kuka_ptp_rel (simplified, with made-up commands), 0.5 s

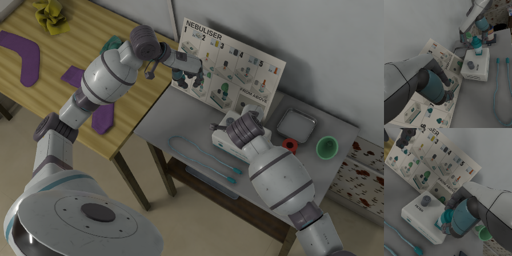R joints 86 19 -74 106 38 -81 54, 670 157 945, -1 0 -100, 90 44 -1, 38, tips 20 27 153, 30 84 155, 6 86 155. L joints 40 51 4 113 70 -87 -14, 637 410 1007, 0 0 -100, -82 57 0, 5, tips 21 -40 153, 24 -76 155, 9 -54 93. Torso joints 479. Base. Camera 170 -289 2220, 26 41 -88, 74 -66 -9

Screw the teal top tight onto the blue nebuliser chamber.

R: PTP_REL {A1 1.69, A2 -8.16, A3 -2.95, A4 -4.96, A5 -6.49, A6 -23.44, A7 34.40}
R: GRIP(23.1)
L: PTP_REL {A1 0.11, A2 0.03, A3 0.00, A4 0.10, A5 0.01, A6 -0.07, A7 0.11}
L: GRIP(4.8)
